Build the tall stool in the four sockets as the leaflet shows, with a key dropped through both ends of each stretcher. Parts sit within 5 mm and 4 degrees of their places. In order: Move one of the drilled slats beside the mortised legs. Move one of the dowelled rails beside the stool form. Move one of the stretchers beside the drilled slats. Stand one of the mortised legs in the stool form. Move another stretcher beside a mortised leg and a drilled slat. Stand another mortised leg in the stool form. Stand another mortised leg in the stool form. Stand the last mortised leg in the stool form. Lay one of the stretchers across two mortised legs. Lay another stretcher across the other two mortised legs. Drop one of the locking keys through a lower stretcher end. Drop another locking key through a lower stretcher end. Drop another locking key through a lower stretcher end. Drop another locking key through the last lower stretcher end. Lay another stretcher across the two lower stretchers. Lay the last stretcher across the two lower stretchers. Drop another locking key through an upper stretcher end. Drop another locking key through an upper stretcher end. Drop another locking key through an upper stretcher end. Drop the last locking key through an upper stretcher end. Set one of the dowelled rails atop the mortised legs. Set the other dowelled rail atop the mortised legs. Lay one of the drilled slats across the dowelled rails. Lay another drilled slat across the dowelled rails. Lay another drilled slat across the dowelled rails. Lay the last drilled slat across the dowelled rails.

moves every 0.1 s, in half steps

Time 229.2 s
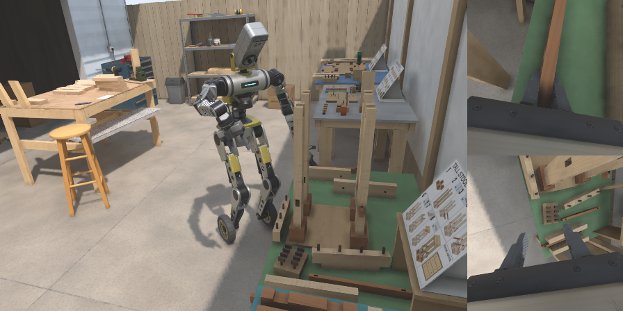C522 R504636593541591498588460474059e459598662 L638766800564574479469500405018e586656822

L500482500
L502470501
L500462500
L499466497
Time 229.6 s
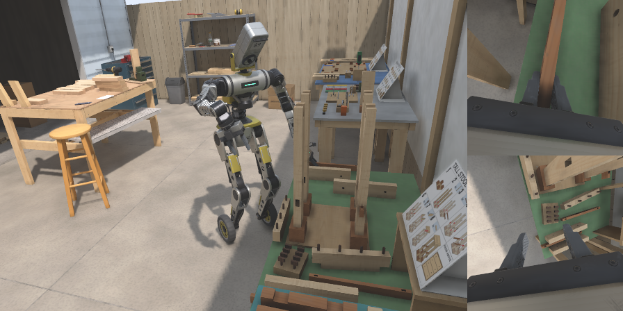C522 R504636593541591498588460474059e459598662 L638760801563575479469500405018e586652829

L499482497
hold
hold
hold
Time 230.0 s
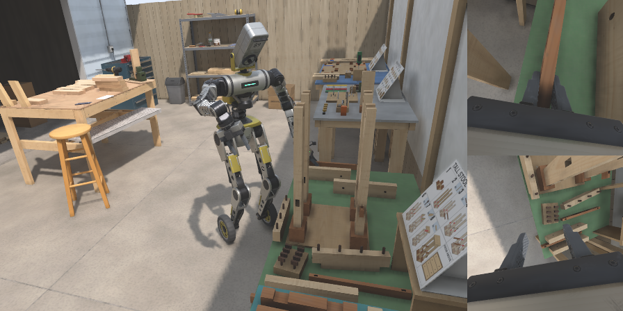C522 R504636593541591498588460474059e459598662 L638759800563575479469500405018e587650831

L494480488498506495500
L488456474498512490500
L479434461497518488500
L471420450498522486500e517456539
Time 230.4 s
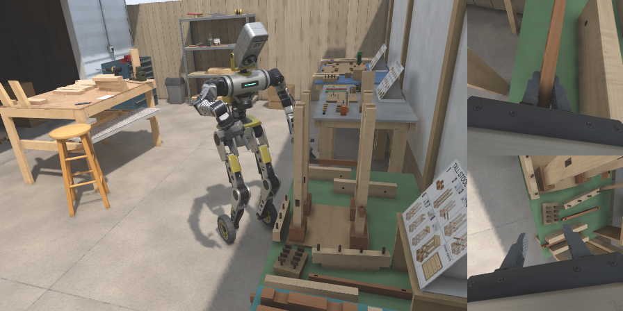C522 R504636593541591498588460474059e459598662 L635748794566570472459501409018e587646836

L467418449498524486500
L464422450497526488500
L463424451498528490500
L463428453501530494500
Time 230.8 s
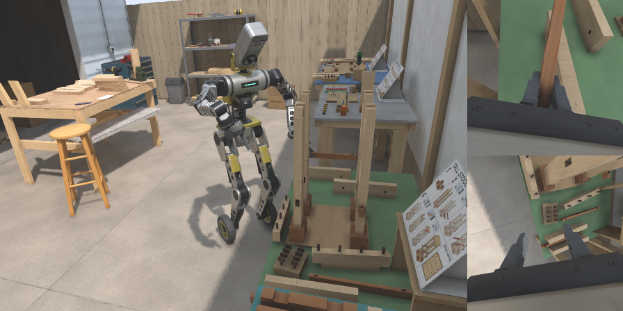C522 R504636593541591498588460474059e459598662 L628733785565565460445504417018e592635843

L464434456503532499500
L464440459503534504500
L467448462505534507500
L467456467506534512500
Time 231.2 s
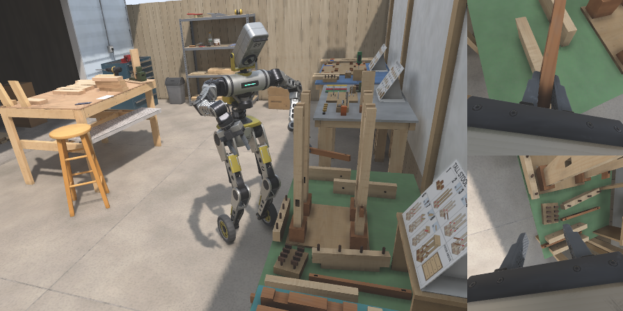C522 R504636593541591498588460474059e459598662 L619719775549569447424504436018e602624844

L470464470506532514500
L471472473510532516500
L471476473510530516500e566448454
L469480476510530516500e561454447
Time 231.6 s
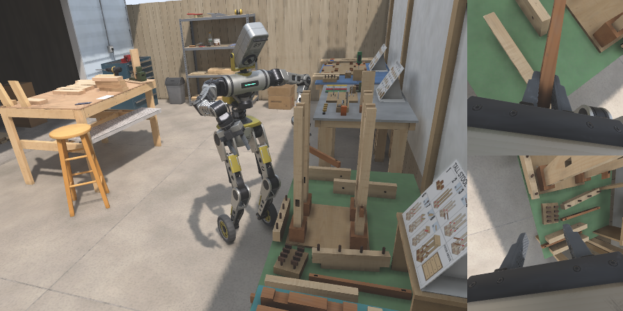C522 R504636593540591498588460474059e459598662 L613713769527578443411498455018e616612837

L469482476511530514500e545460457
L468484478512532512500
L468488478509534509500
L470494479504536502500
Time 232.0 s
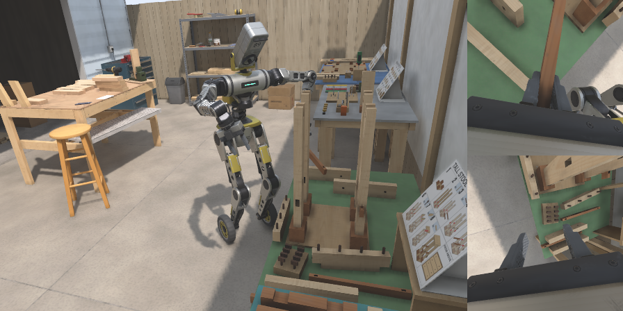C522 R504636593541591498588460474059e459598662 L606710765506584446403493479018e624605829

L476502480497534496500
L482508482490532493500
L487510485484528492500
L490512489479524492500
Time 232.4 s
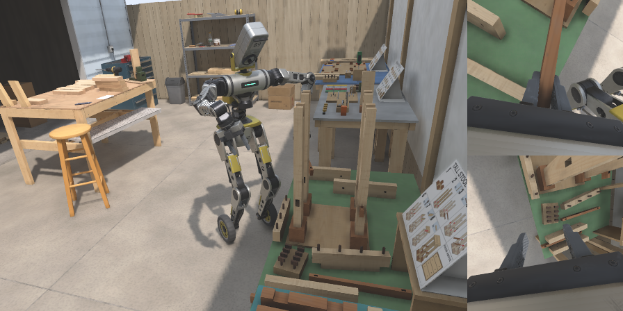C522 R504636593541591498588460474059e459598662 L602712761497579439400498503018e622608831

L490508489480520495500e445542555
L494506495487512496500e442538552
L494502488e484518510
L493500477e521504475
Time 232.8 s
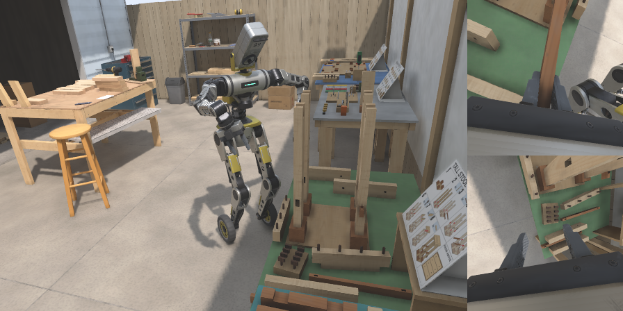C522 R504636594541591498588460474059e459598662 L601714759494574433400501510018e614615838

L495498473e526502468
R500500500 L494498480e514504480
Le506502492
hold
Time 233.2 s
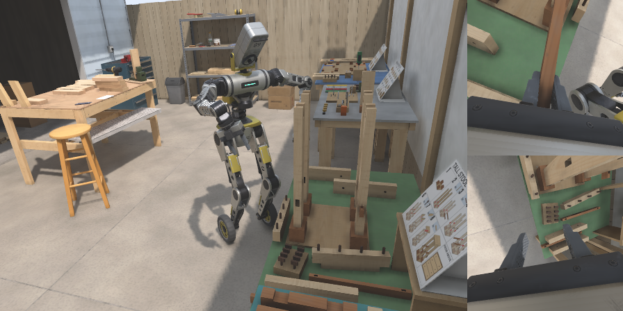C522 R504636593541591498588460474059e459598662 L600713755494574433400501510018e618615833

L498500499499502502500
hold
hold
hold
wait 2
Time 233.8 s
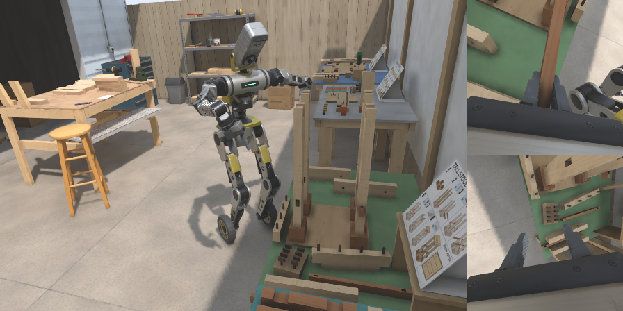C522 R504636593541591498588460474059e459598662 L600713755493574433401500511018e618615833

L500498496
hold
hold
L498500499
hold
